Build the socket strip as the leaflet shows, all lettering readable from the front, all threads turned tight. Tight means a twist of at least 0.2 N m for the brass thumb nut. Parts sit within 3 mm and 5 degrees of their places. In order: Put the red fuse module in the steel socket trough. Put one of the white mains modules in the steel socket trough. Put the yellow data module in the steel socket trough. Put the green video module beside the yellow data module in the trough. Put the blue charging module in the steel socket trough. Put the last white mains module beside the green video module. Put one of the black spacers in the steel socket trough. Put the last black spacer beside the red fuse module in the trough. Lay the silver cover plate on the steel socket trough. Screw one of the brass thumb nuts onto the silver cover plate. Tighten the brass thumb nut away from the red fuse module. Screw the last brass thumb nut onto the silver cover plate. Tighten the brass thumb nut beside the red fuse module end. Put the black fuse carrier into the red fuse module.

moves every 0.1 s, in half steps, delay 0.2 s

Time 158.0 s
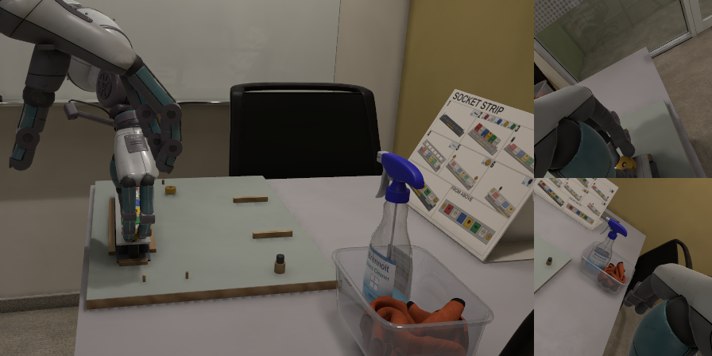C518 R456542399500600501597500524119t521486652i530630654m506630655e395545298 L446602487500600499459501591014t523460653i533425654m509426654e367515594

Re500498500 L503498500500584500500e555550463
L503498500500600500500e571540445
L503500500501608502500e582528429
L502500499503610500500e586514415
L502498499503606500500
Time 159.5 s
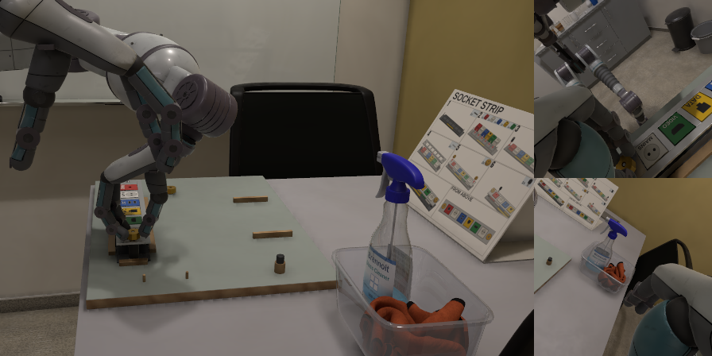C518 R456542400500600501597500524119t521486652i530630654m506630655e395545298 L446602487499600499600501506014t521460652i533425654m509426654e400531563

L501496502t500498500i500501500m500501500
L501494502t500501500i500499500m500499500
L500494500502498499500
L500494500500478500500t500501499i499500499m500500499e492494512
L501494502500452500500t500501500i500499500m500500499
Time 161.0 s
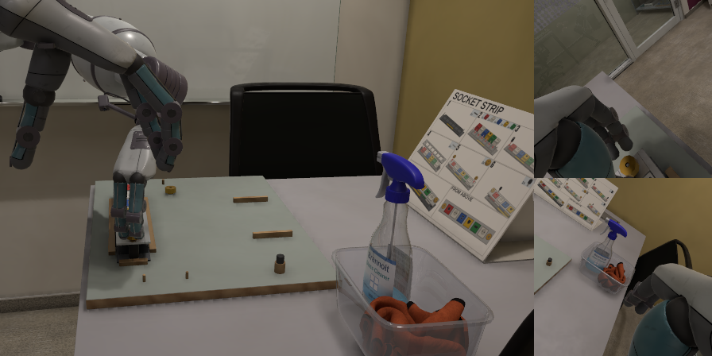C518 R456542400500600501597500524119t521486652i530630654m506630655e395545298 L446601487499600500485499599033t521468653i534415655m509416654e371521593

L499500498499446498500
L499500498499452498500
L497500500499454498500e490450490
L496500498499454498500e490480500
L496500498500452500500e493518511
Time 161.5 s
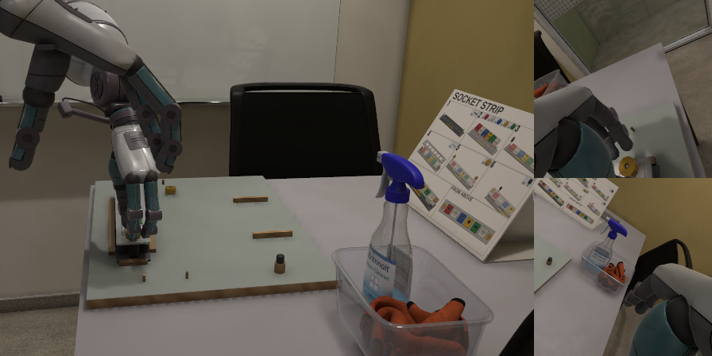C518 R456542399500600501597500524119t521486652i530630654m506630655e395545298 L446600487499600499438500578033t521468653i534415655m509416654e365505593

L500500500500448500500e497540515
L501502502502446499500
L500500500502446499500
L500498497502438499500
L499500498500426500500
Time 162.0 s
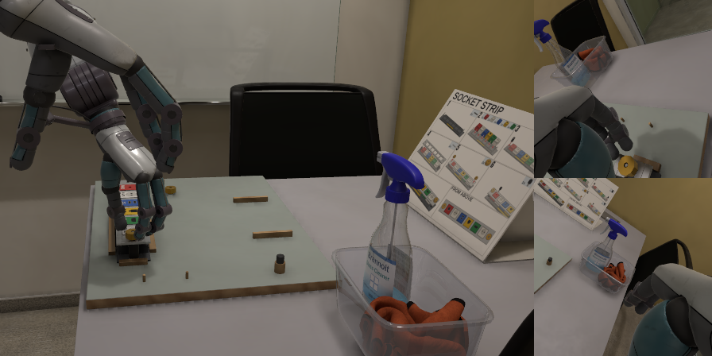C518 R456542400500600501597500524119t521486652i530630654m506630655e395545298 L446600487500600499411501546033t521468653i534415655m509416654e365511595

L502502499501416502500e557498456
L502502499503404500500
L500500497504396502500e590488414
L499502496504390502500
L500502497504390502500e589502403
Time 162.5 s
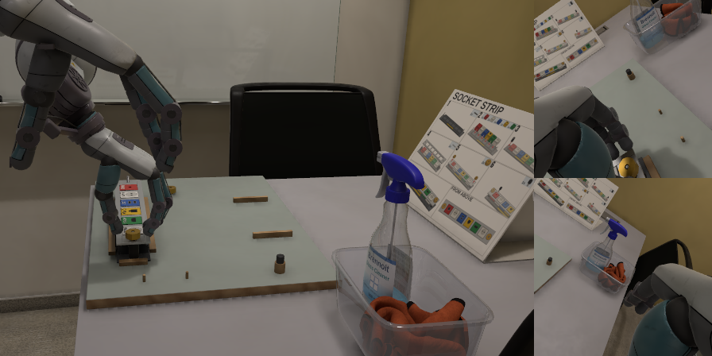C518 R456542400500600500597500524119t521486652i530630654m506630655e395545298 L446600487501600498407500463033t521468653i534415655m509416654e381512582

L499502498504410502500
L499500498505436503500e545488438
L497500500505464503500
hold
L497502500501498502500
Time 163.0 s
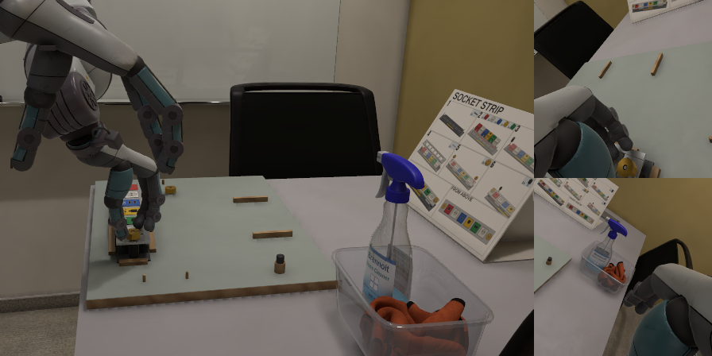C518 R456542400500600500597500524119t521486652i530630654m506630655e395545298 L446600486502600500454501411033t521468653i534415655m509416654e395512565

hold
Lt500498500i500502500m500501500
L500502500t500495500i500505500m500505500
L500506500
L500508500t500496500i500505500m500505500
L500506500t500496500i500505500m500505500
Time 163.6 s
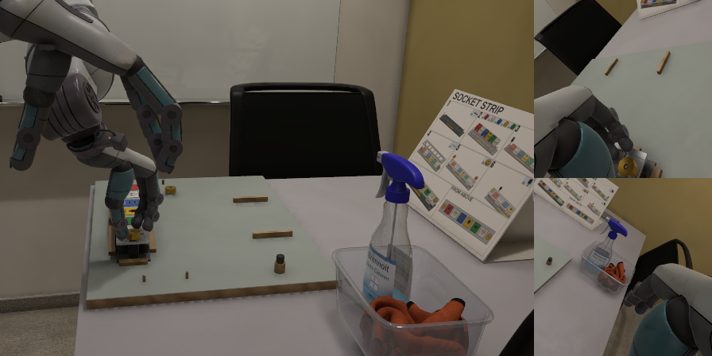C518 R456542400500600501597500524119t521486652i530630654m506630655e395545298 L446601486501600501455501411027t521465653i534418655m509419654e396512564

L501504502t500501500i500505500m500505500
L501502502500502500500i500505500m500505500
L500502500500512500500i500505500m501500500
L500502500500526500500t501495499i500502499m500501499e485488517
L498502501500542500500t502485497i499505498m499505498
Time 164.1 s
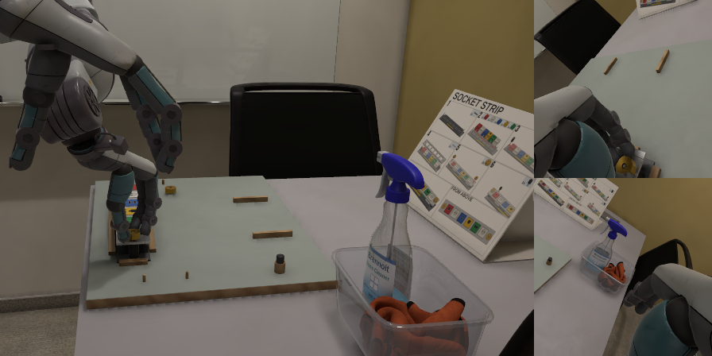C518 R456542399500600501597500524119t521486652i530630654m506630655e395545298 L446602487501600501453501412020t521465653i534425655m509425655e396513565

L497500500500556500500t502481495i498507497m499508497
L498498501497572500500t501481494i498509497m499508497e448492560
L500498503497586500500t500480494i498510497m500509496
L500498503497598500500t500479493i498511496m500510496e420502582
L500498503497604500500e413504583
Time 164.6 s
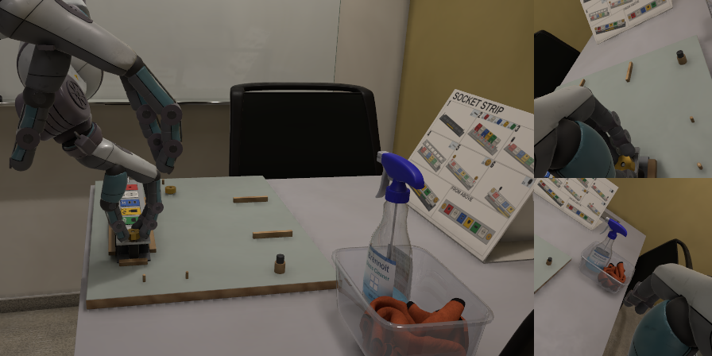C518 R456542399500600501597500524119t521486652i530630654m506630655e395545298 L446602486500600501416501445014t523461653i534426654m508427654e385510577

L500498503496598498500i498511496e418504571
L500498503496590498500
L500498503496578498500e450484533
L501498502497564500500e469464512
L501498502497554500500
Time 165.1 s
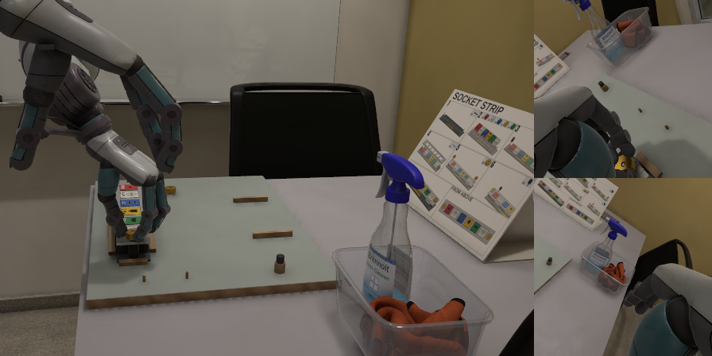C518 R456542400500600501597500524119t521486652i530630654m506630655e395545298 L446602487500600500404500529014t523460653i534426654m509426654e368509592

L501498502497550500500t498479493
L501498502498550501500
L501498502498548501500e499516506
L501498502498548501500e498556520
L503498503498548501500e502584522
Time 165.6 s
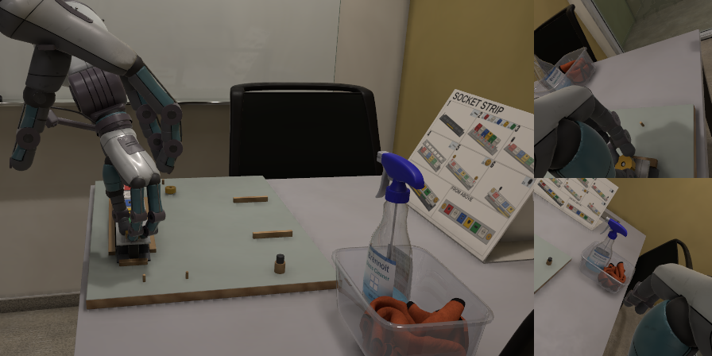C518 R456542400500600501597500524119t521486652i530630654m506630655e395545298 L446602487500600500430500571014t523460653i534426654m509426654e365506593

Re500498500 L503498503498548501500e504590517
L501496502498552501500
L501496502500562500500t497480493
L501498502500570500500
L503498500500578500500e547546470
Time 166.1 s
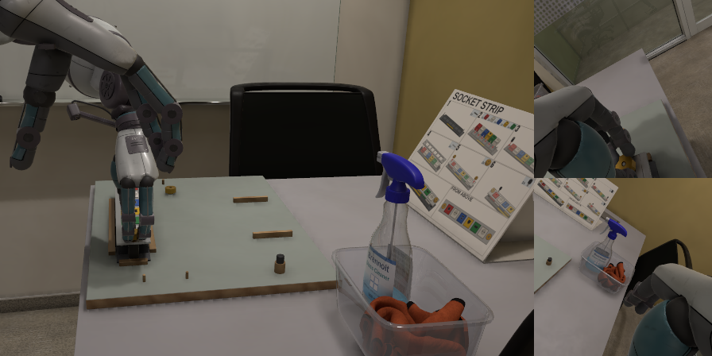C518 R456542400500600501597500524119t521486652i530630654m506630655e395545298 L446602487500600499469501595014t523460653i534425655m509426654e368526595

L503498500500592500500e568532448
L503498500501606502500
L502498499501610502500t495481493e587518420
L502498499501608502500
L502498499503602500500e573490418
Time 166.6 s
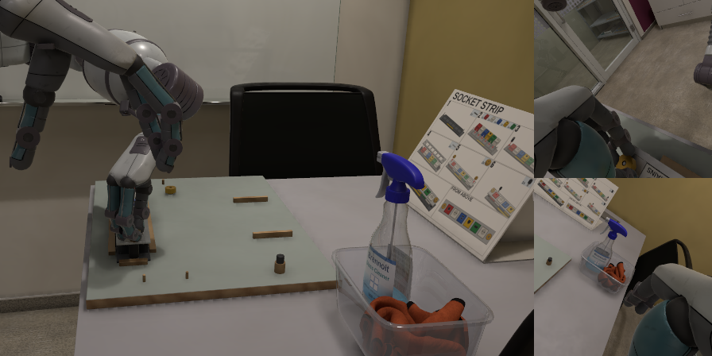C518 R456542400500600500597500524119t521486652i530630654m506630655e395545298 L447602487500600499539501592014t524459652i534424655m509427654e380535586

L498500501500492500500t492481493i498515495m500508496
hold
Lt498480494i497517495m500505498
Lt505483495m500508497
hold
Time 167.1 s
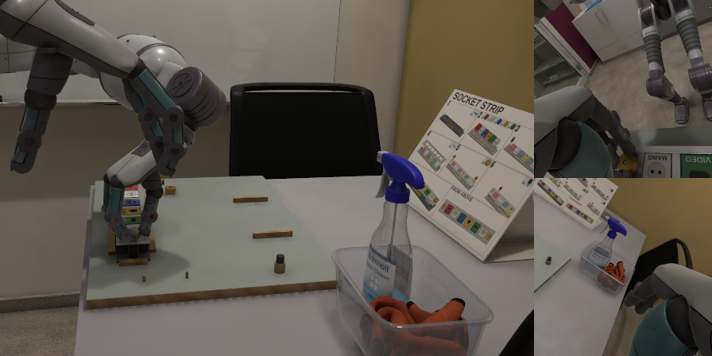C518 R456542400500600501597499524119t521486652i530630654m506630655e395545298 L447602487501600498569501572010t514457651i535424655m508429653e388536579

L500500503t506486496i497514495m500507497
L500498503t502494498i499506498m500503498
L500496503t499500500i500499500m500499500
L500494503t499500500
L500492503500498500500t500501500i499499500m500499500
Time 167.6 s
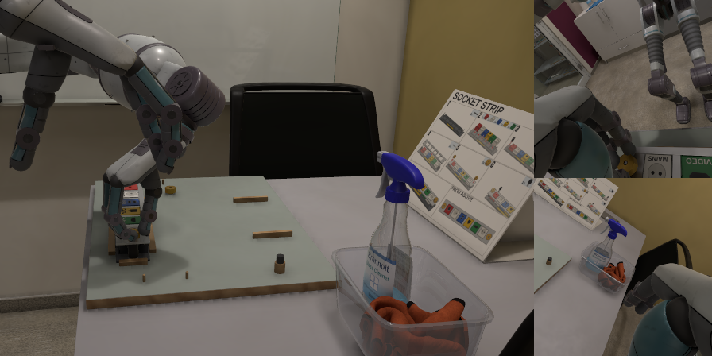C518 R456542399500600501597500524119t521486652i530630654m506630655e395545298 L447602486500600498569501572010t514457651i535424655m509429654e388536579

L498492501500480500500
L498492501500458500500t500502500i500499499m500498499e471488528
L497494503501430502500t501507500i500494499m500492499e448484550
L498496501500408500500t504509501i499491499m500488500e431476561
L498500501500402500500t506507502i499494500m500491501
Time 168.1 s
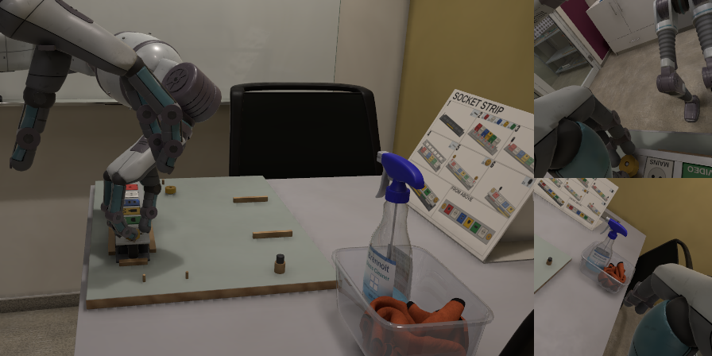C518 R456542400500600501597500524119t521486652i530630654m506630655e395545298 L447601487500600498558501582014t514458651i535422655m509427654e385535582

L497496500499408498500t505504501i499499500e432466552
L496500498497418500500t504502501e446456535
L499498498496430498500
L500494497497440497500
L496502498499444498500e480448504
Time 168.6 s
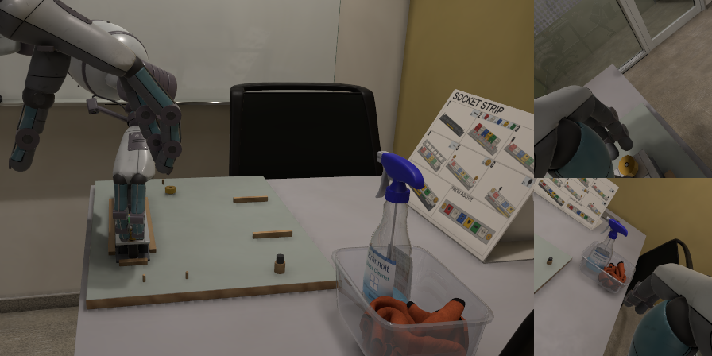C518 R456542400500600501597500524119t521486652i530630654m506630655e395544298 L446600487501600500475500597032t520468653i534415655m509416654e367523596

L499500498499444498500
L497500497500446500500e492472499
L497498497500448500500e495512507
L497500500500448500500e502548512
L500502500500442500500e506568508
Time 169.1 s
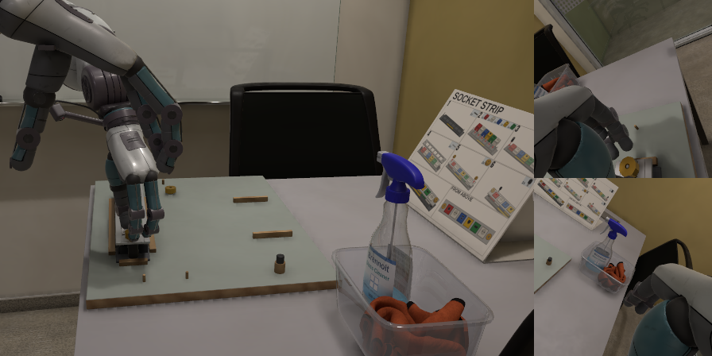C518 R456542399500600501597500524119t521486652i530630654m506630655e395545298 L446600487501600500434501575032t521468653i534416655m509416654e364514596

L503502500502430499500e518592501
L502500499502420499500e536584484
L499502498502410499500
L500500497502402499500e578514440
L500498497503410500500
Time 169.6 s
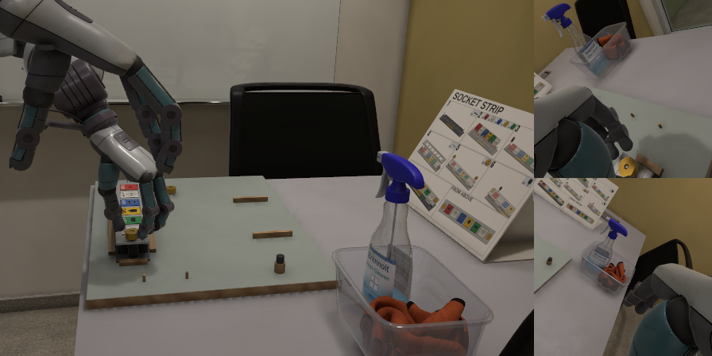C518 R456542400500600500597500524119t521486652i530630654m506630655e395545298 L446600487500600500403500525032t521468653i534416655m509416654e367532597

L500500497504428499500
L500502500506456501500
L500502500504482502500e524494476
hold
hold
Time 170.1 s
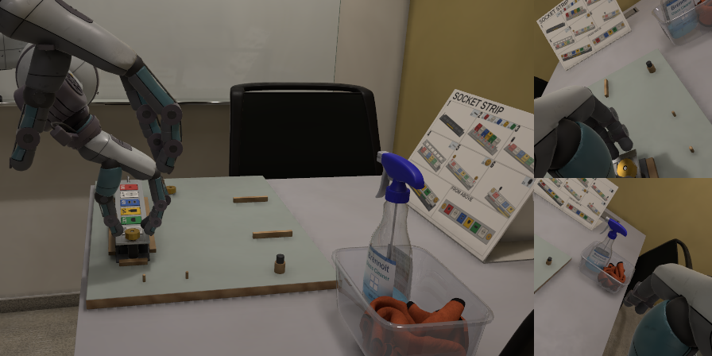C518 R456542399500600501597500524119t521486652i530630654m506630655e395545298 L446600487501600501410501456032t521468653i534416655m509416654e384534583

hold
L500500500500500500500
Lt500498500i500502500m500501500
L498504501t500495500i500505500m500504500
L497506500
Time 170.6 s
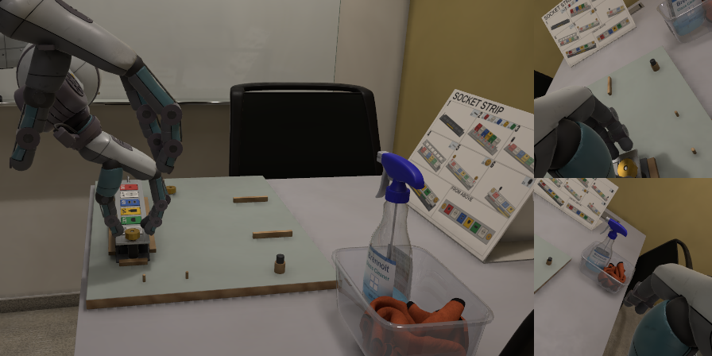C518 R456542400500600501597500524119t521486652i530630654m506630655e395545298 L446600486501600502411501455032t521468653i534416655m509416654e384534583

L497508500t500496500i500505500m500504500
L500506500t500496500i500505500m500504500
Lt500501500i500505500m500504500
L500502500500502500500i500505500m500504500
L500502500500514500500i500501500m500504501
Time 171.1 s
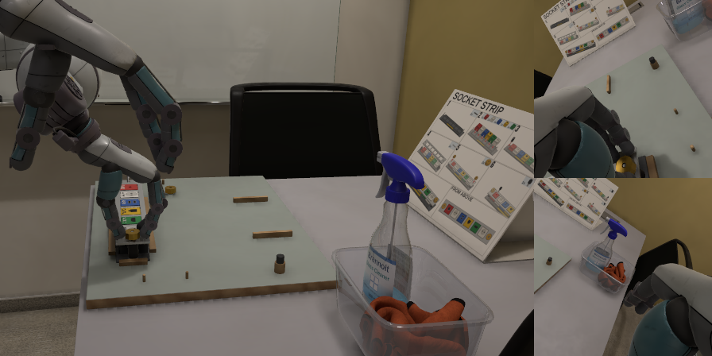C518 R456542399500600501597500524119t521486652i530630654m506630655e395545298 L446602486501600502411501455020t521464654i534424655m509422654e384535583

L500500500500528500500m500504501
L498500501500544500500t500498500i500502500m501500500e460494537
L498500501500558500500t501489497i499507498m500503497
L498500501497574500500t502481495i498510497m500506496e435496553
L498500501497584500500t502476492i498513495m499510495
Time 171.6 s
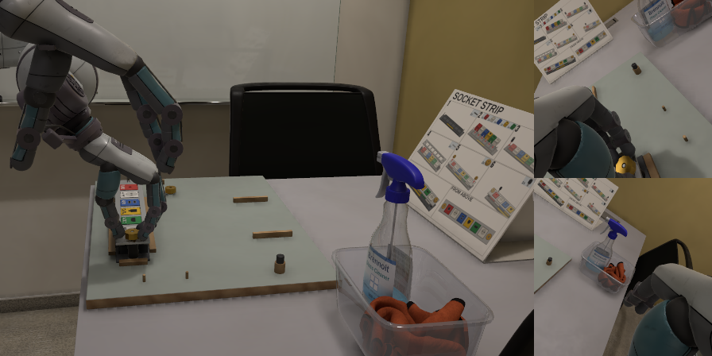C518 R456542400500600501597500524119t521486652i530630654m506630655e395545298 L446602487501600503401501485017t521463653i534426655m509425654e377534589

L500498500497582500500e440488543
R500500500 L500498500497576500500t497479493i498514495e456474528
L500498500497570500500t494479493m500506497
L501498502497550500500t493479493m500507497
L503498500497532500500e493492503
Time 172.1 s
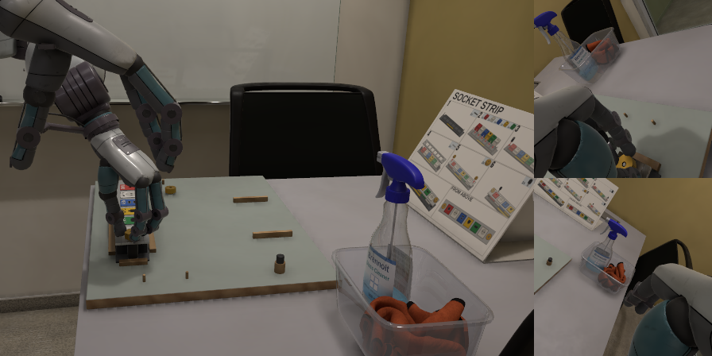C518 R456542399500600501597500524119t521486652i530630654m506630655e395545298 L445602487502600502415500553013t529460653i535426655m508428653e364530599

L503498500498522501500t492480493
L500498500498520501500
L500498500498520501500
L500498500500522500500t492480493m501504498
L500500500500494500500
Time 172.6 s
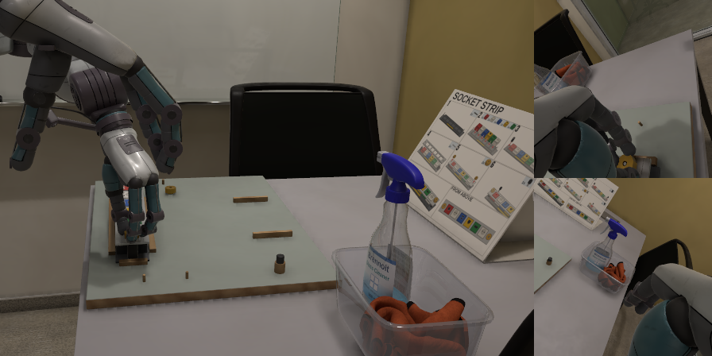C518 R456542400500600501597500524119t521486652i530630654m506630655e395545298 L446602487502600500429501571012t526460653i535425655m508429652e363529599

hold
hold
hold
Lt492480493
L500500500500504500500
L500500500500508500500
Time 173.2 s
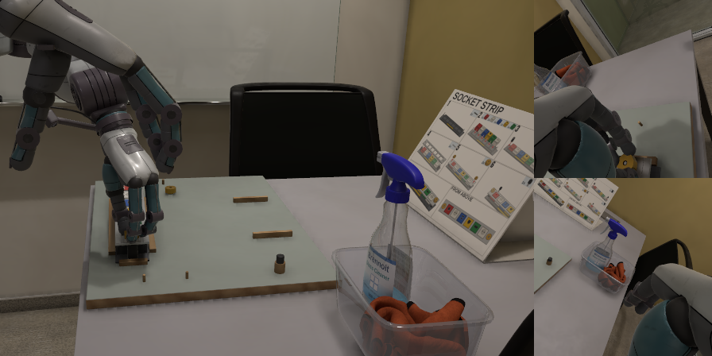C518 R456542400500600501597500524119t521486652i530630654m506630655e395545298 L446602487502600500427501568013t525460653i535425655m509429653e363530599

L500500500500512500500
L500500500500514500500
L500500500500512500500t492480493i497515495m500503499
L500500500500496500500
hold
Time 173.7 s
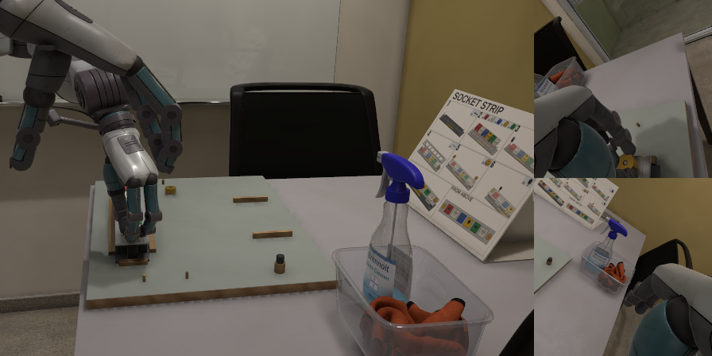C518 R456542400500600501597500524119t521486652i530630654m506630655e395545298 L446602487502600500433501574013t524460653i535424655m509429653e362530600

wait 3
L500502500t494488496i498510497m500502499
Lt499498500i500502500m500501500
Lt500501500i500499500m500499500
L500500500
Lt499500500i499499500m500498500
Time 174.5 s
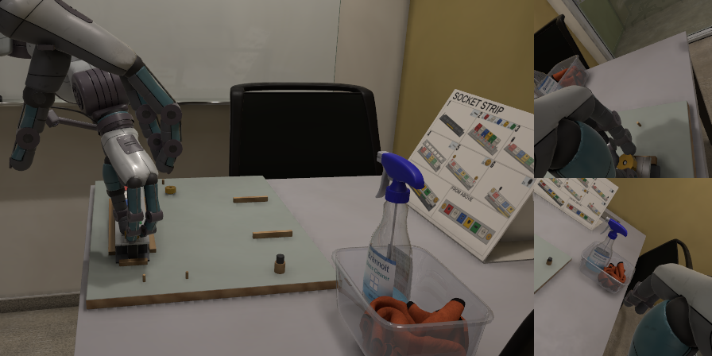C518 R456542400500600501597500524119t521486652i530630654m506630655e395545298 L446602487503600500430502571014t524460653i535424655m508429653e362530600

Lt499501500m500498500
L500498500t499504499i500496499m500495500
L500492500t499509500i499491499m500488501
L500474500t498509500i499490499m501485501
L500456503t499505501i499494500m501491501
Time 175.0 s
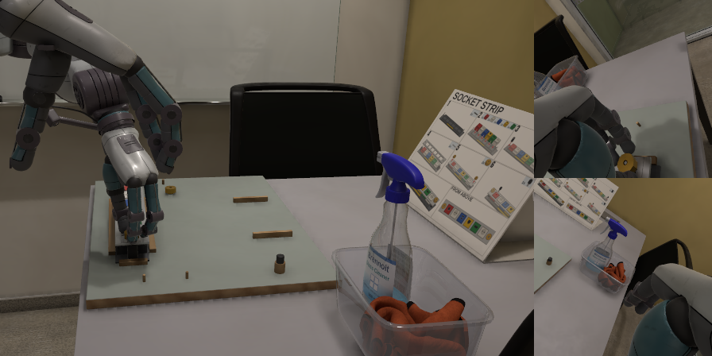C518 R456542400500600501597500524119t521486652i530630654m506630655e395545298 L446601487502600500430501572025t523466653i535418655m508422653e362530600

L500452523500494500500t499501500i499499500e479474509
L502462550500486500500m500501500
L503478574500468500500
L503496587498448501500i500501500
L506500593500436500500e448496524
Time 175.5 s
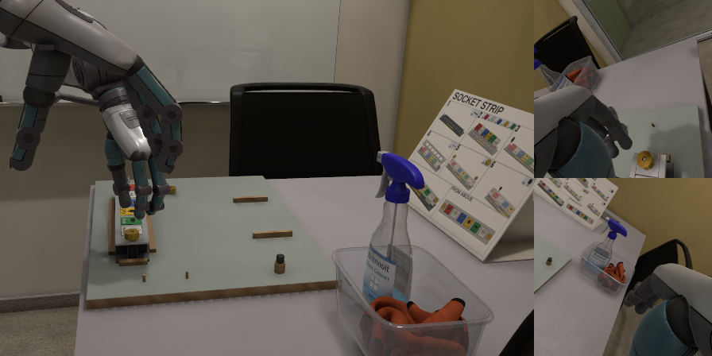C518 R456542399500600501597500524119t521486652i530630654m506630655e395544298 L446592496502600501422502563037t522470653i533413655m509414654e355526604

L504500594501430502500
L503498593501426502500
L506500593500426500500
L506500593502426499500e484498505
L506500593503426500500e493496503
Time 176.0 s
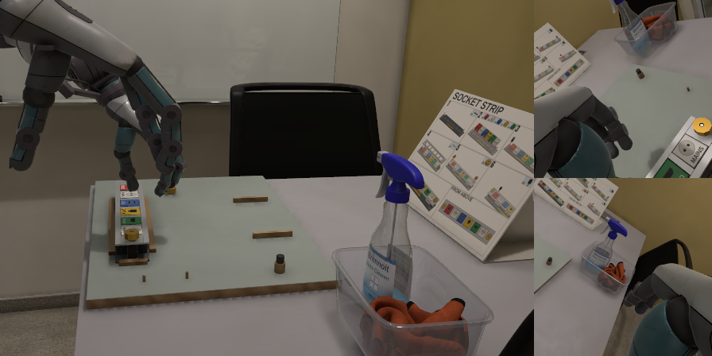C518 R456542399500600501597499524119t521486652i530630654m506630655e395545298 L447592521501600500400501504036t522470653i533414655m509414654e343527609

Re503500503 L506498593503426500500e500496503
L506500593501428502500e504496499
Re498494501 L506496593501428502500e510494497
L504502594501426502500e518500493
Re496492498 L509496591503426500500e522494490
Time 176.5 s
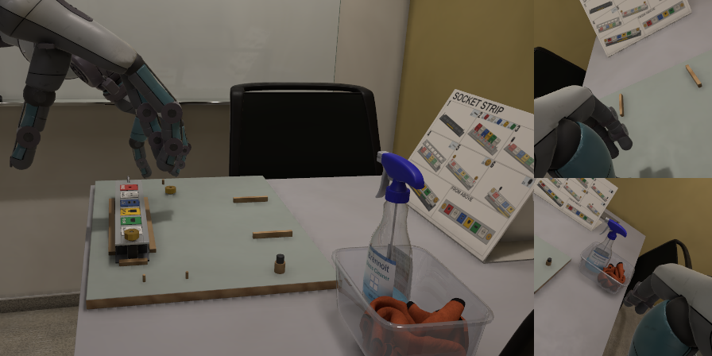C518 R456543400500600501597500524119t521486652i530630654m506630655e396545298 L449592544501600500416500446036t522470653i533414655m509414654e341526610

L504506584504426502500e530500489
L506498575503430500500e533498486
Re499500498 L503504564501434502500e531504485
L505502550501450502500e528502487
L503506536503468500500e515498493
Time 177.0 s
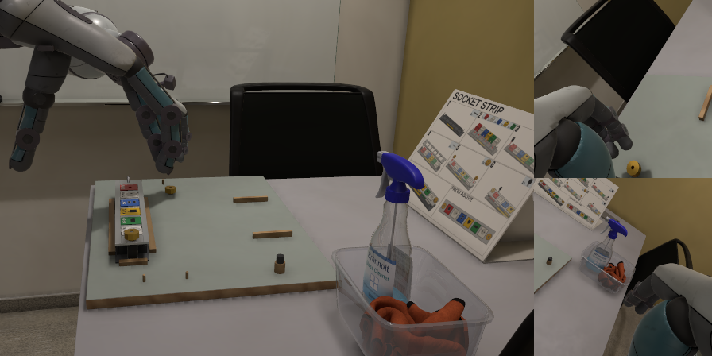C518 R456543400500600501597500524119t521486652i530630654m506630655e396545298 L450592568501600499472500404036t522470653i533414655m509414654e346527608

Re500502500 L499510518501484502500
hold
hold
hold
hold
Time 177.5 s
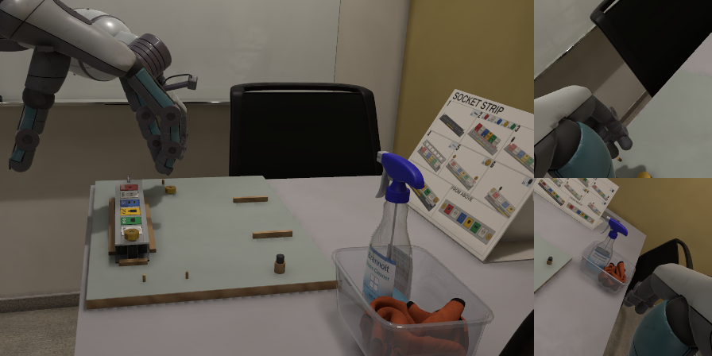C518 R456542400500600501597500524119t521486652i530630654m506630655e395545298 L450593573501600500487500401036t522470653i533414655m509414654e348528607

hold
L498512501
L498526501
L497536503e498506501
L497538503
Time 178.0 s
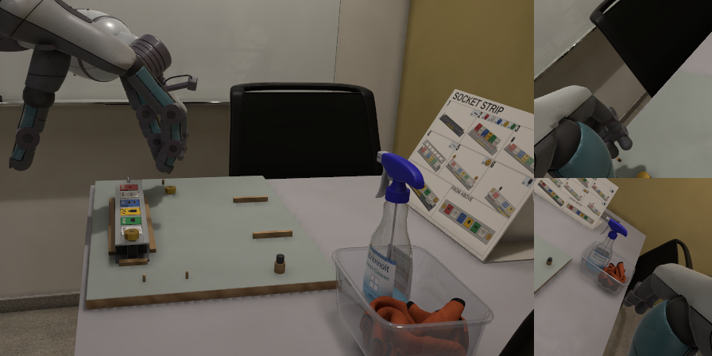C518 R456542400500600501597500524119t521486652i530630654m506630655e395545298 L450595573501600500487500401036t522470653i533414655m509414654e349529607

L497540503502498499500
L497542503
L498540501
L500540500
L500532500
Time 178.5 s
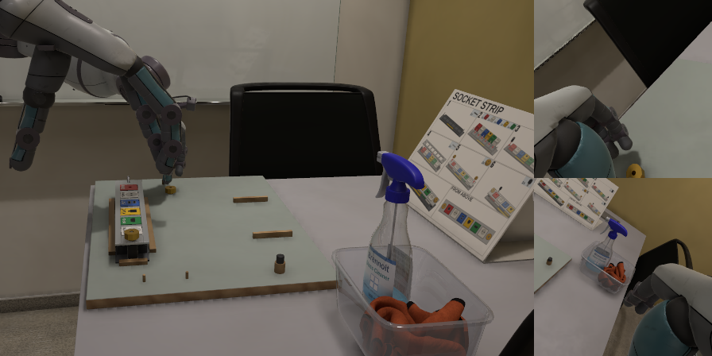C518 R456542400500600501597500524119t521486652i530630654m506630655e395545298 L449606574501600501488501401036t522470653i533414655m509414654e349532607

L500524500
L500512500
L500504500
hold
hold
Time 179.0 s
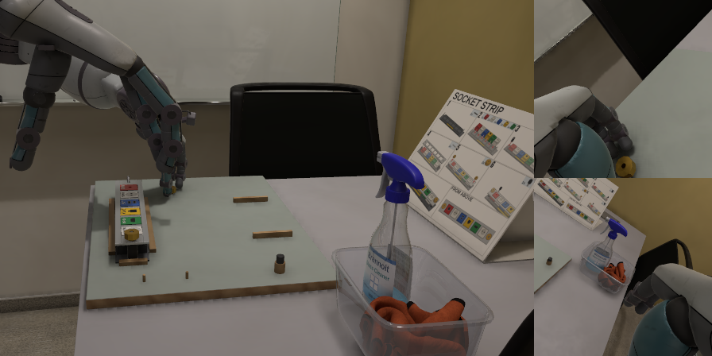C518 R456542400500600501597500524119t521486652i530630654m506630655e395545298 L449611574501600501488501401036t522470653i533414655m509414654e350535607

Lt500498500i500503500m500503500
Lt500496500i500505500m500504500
Lm500504500
L499500498t500497500i500505500m500504500
Lt500497500i500505500m500504500e500492500
Li500505500m500504500
Lt499497500i500505500m500504500
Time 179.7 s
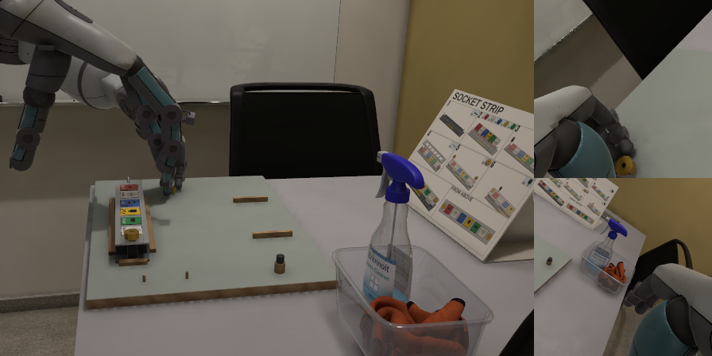C518 R456542400500600501597500524119t521486652i530630654m506630655e395545298 L449611574501600501488501401025t522466653i534421655m509420654e350534607

Lt499497500i500505500m500504500
Lt500497500i500505500m500504500
Lt500501500i500500499m500504500
Lt500499500i500502499m501500500
Lt501494499i499503499m500501499
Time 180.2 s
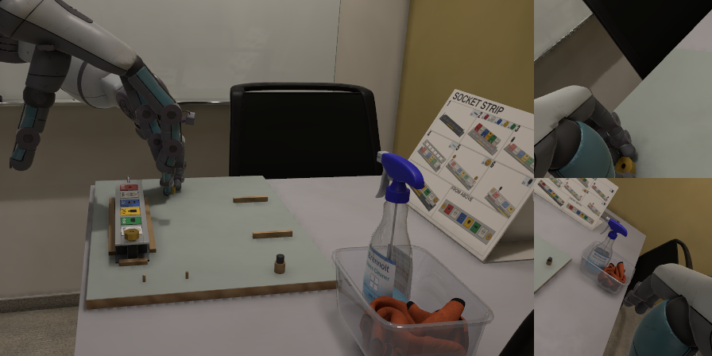C518 R456542400500600501597500524119t521486652i530630654m506630655e395545298 L449611574501600501488501401018t521464653i534426655m509425654e350534607

Lt501490498i499504499m500502499
hold
L500490500i499505499m500504499
L500472500
L499452498
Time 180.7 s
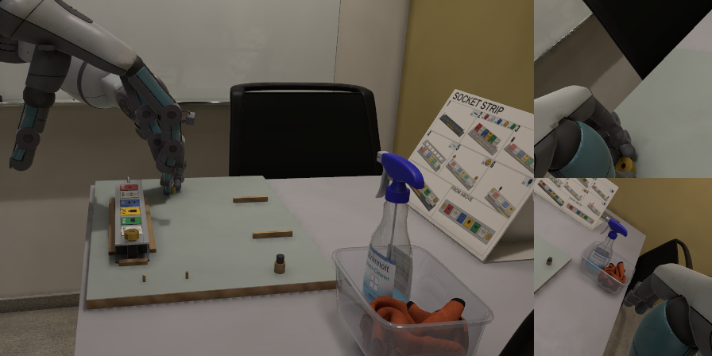C518 R456542400500600501597500524119t521486652i530630654m506630655e395545298 L449611574501600501488501401016t522462653i533426654m509425654e350534607

L496438498t500492498
L484432493501500502500e490470503
Re501502502 L465432482t500491497e481468508
L445446473t501490497i499506498m499504498e472482510
Re496494498 L431466468t501489497m499505498e464490513
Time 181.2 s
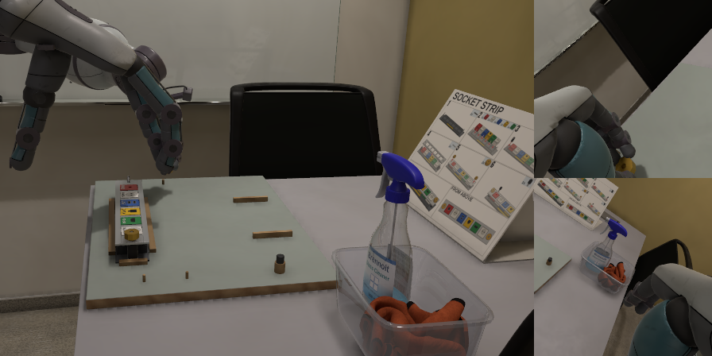C518 R456543400500600501597500524119t521486652i530630654m506630655e395545298 L446597572501600501488501401016t521462653i533427655m509425654e348529607

L425498468e470504511
Re497494500 L438508471e476502512
L453524476498498504500
L474528487
L486530496500500503500
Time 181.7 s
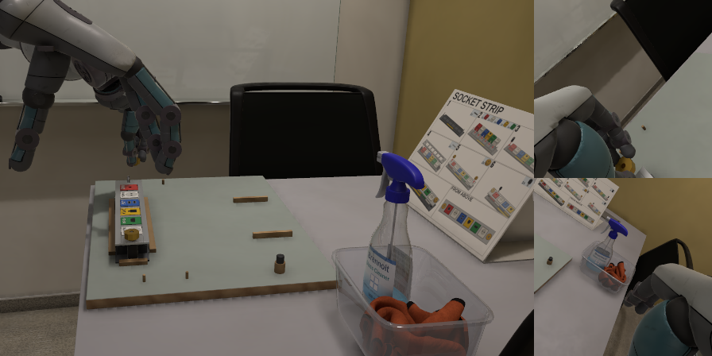C518 R456542400500600501597500524119t521486652i530630654m506630655e395546298 L430592564501600501488502401015t521462653i533427655m509426654e339528611

L496514498
hold
hold
hold
L501502502
L503504500
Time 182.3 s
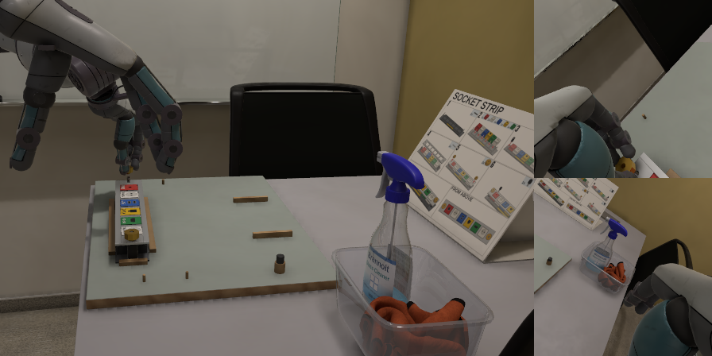C518 R456542400500600501597500524119t521486652i530630654m506630655e395545298 L427596563500600501488501401015t521462653i533427655m509425654e338529611

L503506500
L501506502
L500508500
L500510500
L500510500
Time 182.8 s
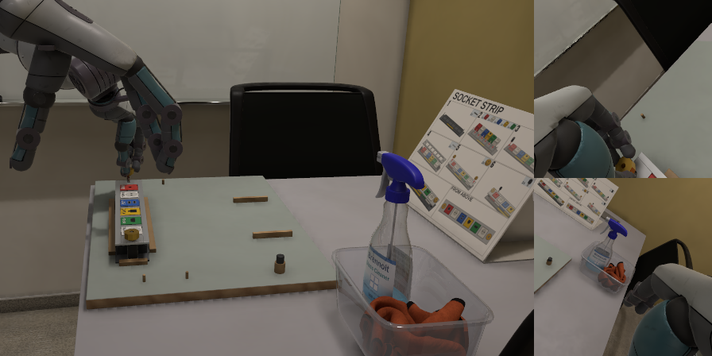C518 R456542400500600501597500524119t521486652i530630654m506630655e395545298 L428598563500600501488501401015t521462653i533427655m509425654e339530611

L500508500
L500508500
L500508500
L500506500
hold
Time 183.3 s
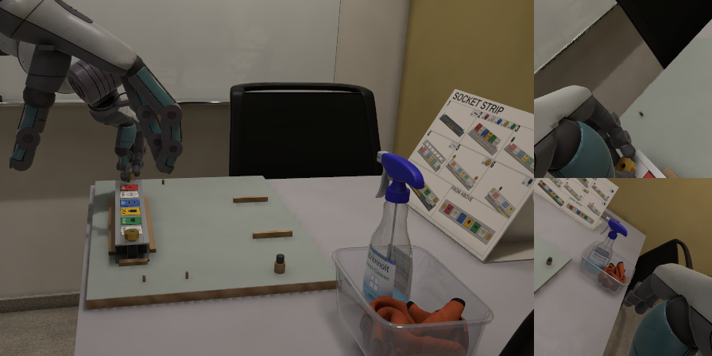C518 R456542400500600501597500524119t521486652i530630654m506630655e395545298 L428601563500600501488501401015t521462653i533427655m508426654e339531611

hold
L500502503500514500500t501484496i499507498m500506497
L500502503500530500500i499508498m500507497e468492511
L500502503500546500500t501483495
L498502501499560498500
L498502501499576498500
